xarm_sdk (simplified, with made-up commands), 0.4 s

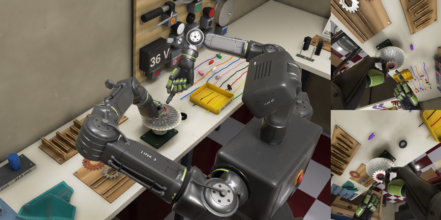R 492 -173 204, -12 97 -20, -11 -22 -97, 0, tips 33 78 95, 29 109 122, 5 41 64, -10 37 59, -22 37 54. L 482 -106 205, 7 -98 -20, 13 -19 97, 0, tips 32 -78 94, 28 -106 123, 5 -40 64, -10 -37 59, -22 -38 55. Base. Camera -211 768 1067, 47 -62 -63, -77 -64 5
right.set_servo_cartesian([491.6, -173.4, 204.5, -101.8, 7.4, 5.5])
right.set_gripper_position(0)
right.move_thumb(33.0, 78.1, 94.5)
right.move_index(29.0, 109.4, 121.8)
right.move_middle(5.2, 40.5, 64.0)
right.move_ring(-9.9, 37.2, 59.1)
right.move_little(-22.0, 37.5, 54.2)
left.set_servo_cartesian([481.9, -106.1, 204.9, 101.9, 6.8, 5.3])
left.set_gripper_position(0)
left.move_thumb(32.4, -77.8, 94.2)
left.move_index(28.0, -105.8, 122.7)
left.move_middle(5.3, -40.2, 63.7)
left.move_ring(-9.7, -37.4, 58.8)
left.move_little(-22.1, -37.5, 54.7)
base.move(0.0, 0.0, 0.0)

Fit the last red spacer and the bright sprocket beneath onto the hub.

right.set_servo_cartesian([491.3, -172.8, 209.2, -101.8, 7.4, 5.5])
right.move_thumb(32.8, 78.2, 94.1)
right.move_index(28.9, 109.4, 121.9)
right.move_middle(5.2, 39.7, 63.9)
right.move_ring(-10.0, 37.4, 59.7)
right.move_little(-21.8, 37.5, 54.1)
left.set_servo_cartesian([482.0, -106.6, 208.4, 101.7, 6.8, 5.3])
left.move_thumb(32.3, -77.7, 94.2)
left.move_index(28.0, -106.8, 122.7)
left.move_middle(5.4, -40.1, 64.4)
left.move_ring(-9.5, -37.7, 59.2)
left.move_little(-21.6, -37.0, 55.2)
base.move(0.0, 0.1, 0.0)
